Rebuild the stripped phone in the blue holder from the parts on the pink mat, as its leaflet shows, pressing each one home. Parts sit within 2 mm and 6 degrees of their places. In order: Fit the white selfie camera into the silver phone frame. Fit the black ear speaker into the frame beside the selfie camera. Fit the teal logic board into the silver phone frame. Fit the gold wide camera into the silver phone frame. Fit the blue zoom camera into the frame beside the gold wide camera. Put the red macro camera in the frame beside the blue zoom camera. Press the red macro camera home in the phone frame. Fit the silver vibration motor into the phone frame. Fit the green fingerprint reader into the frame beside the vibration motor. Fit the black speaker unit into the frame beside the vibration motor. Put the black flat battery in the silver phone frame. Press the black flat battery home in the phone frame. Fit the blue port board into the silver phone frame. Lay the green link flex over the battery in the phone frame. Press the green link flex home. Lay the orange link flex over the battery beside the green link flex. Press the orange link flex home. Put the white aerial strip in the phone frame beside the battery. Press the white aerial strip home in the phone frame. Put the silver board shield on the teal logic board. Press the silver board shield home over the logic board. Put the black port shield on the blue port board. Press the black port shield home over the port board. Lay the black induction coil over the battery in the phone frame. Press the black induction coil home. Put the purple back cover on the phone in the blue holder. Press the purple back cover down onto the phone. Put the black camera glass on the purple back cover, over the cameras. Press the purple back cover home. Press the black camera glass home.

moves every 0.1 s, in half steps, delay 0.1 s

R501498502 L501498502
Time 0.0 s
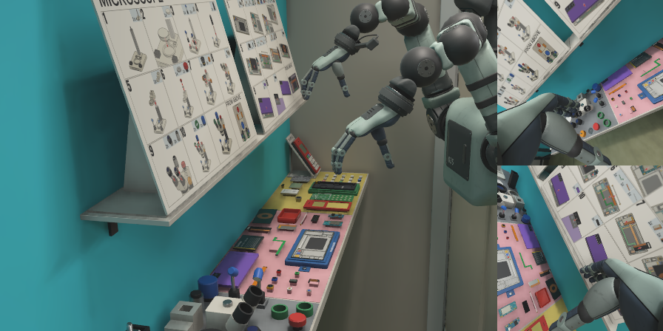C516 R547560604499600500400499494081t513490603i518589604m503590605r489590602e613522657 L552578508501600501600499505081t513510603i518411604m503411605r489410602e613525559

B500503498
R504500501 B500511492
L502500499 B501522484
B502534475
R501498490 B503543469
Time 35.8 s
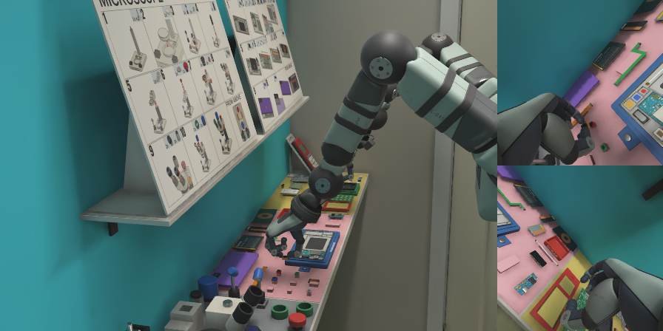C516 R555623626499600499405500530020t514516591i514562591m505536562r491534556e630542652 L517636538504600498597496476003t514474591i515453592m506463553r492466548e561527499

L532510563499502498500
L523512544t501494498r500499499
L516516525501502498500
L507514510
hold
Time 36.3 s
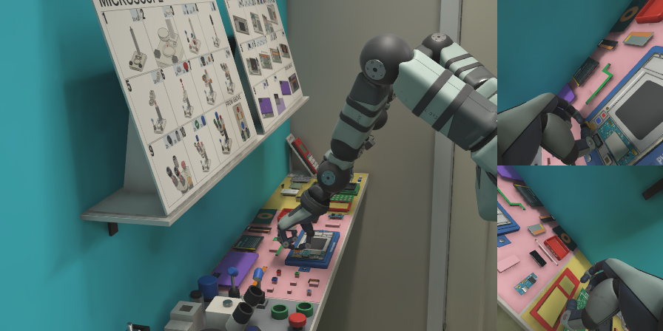C516 R555623626499600499405500530020t514516591i514562591m505536562r491534556e630542652 L524639551506600497597493475004t514474591i515453592m506463553r492464547e563530512

L501500498
hold
hold
L501504498
L499508498
L499510498
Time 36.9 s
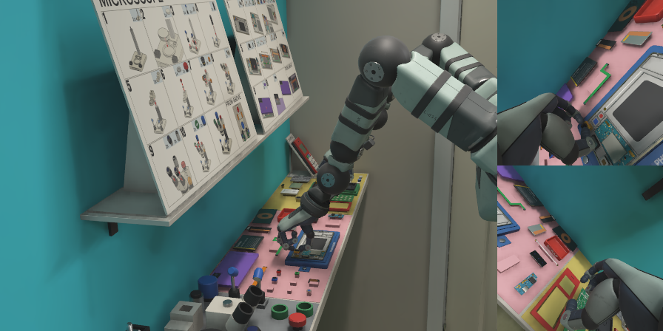C516 R555623626499600499405500530020t514516591i514562591m505536562r491534556e630542652 L523640551506600498597493475004t514474591i515453592m506463553r492464547e562531513

L501508498
L502508499
L502510499
L501514498
L502518499
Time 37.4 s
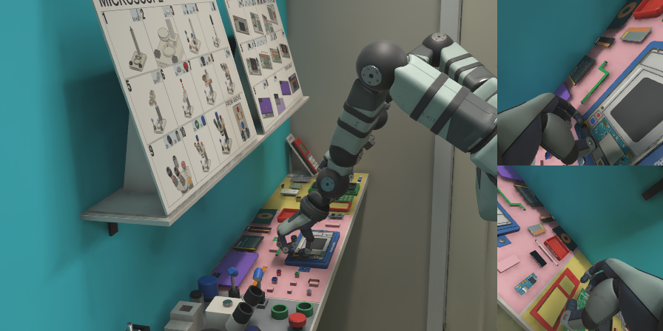C516 R556623626499600499405499530020t514516591i514562591m505536562r491534556e630542653 L523642551506600498597494475004t514474591i516453591m506463553r492464547e561532514

L502516499500500500500
hold
L501506498
L501498496
L503496497
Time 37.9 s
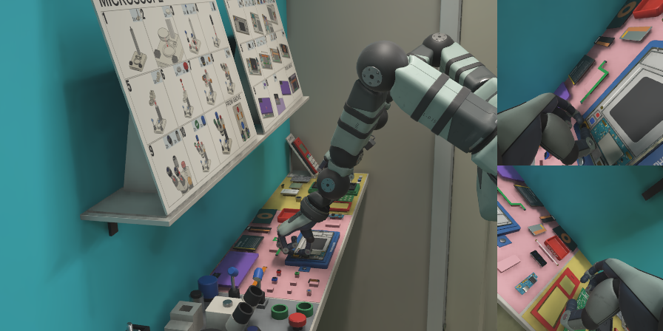C516 R556623626499600499405500530020t514516591i514562591m505536562r491534556e629542652 L523643551506600498597494475004t514474591i515453591m506463553r492464547e561533514

hold
L502498499
hold
hold
Lt501497498i501503498
